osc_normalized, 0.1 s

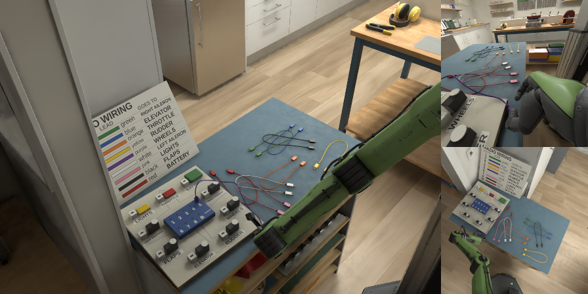R 299 -549 898, -17 -57 -80, -93 35 -6, 10, tips 18 29 106, 18 65 108, 6 43 74, -10 40 66. Base. Camera 1013 -179 1941, -61 -45 -66, -56 83 -4

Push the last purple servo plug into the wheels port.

[0.017, 0.044, 0.019, 0.000, 0.000, 0.000, 0.79, 0.000, 0.000, 0.000, 0.000, 0.000, 0.000, 0.000, 0.000, 0.000, 0.000, 0.000, 0.000, 0.000, 0.000, 0.000]
